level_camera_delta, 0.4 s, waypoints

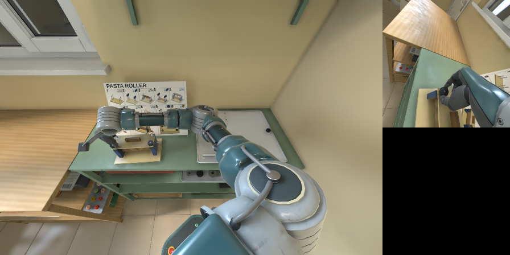R -356 497 312, 2 100 0, -90 2 43, 8, tips 14 32 124, 15 66 125, 7 44 68, -10 40 60, -21 40 55. Base. Head -39 50. Camera 618, 0 77 64, 100 0 0

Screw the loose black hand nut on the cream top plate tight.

R498498501502572501492t500500500i500500500m500500499r500500500l500500500 B500500500
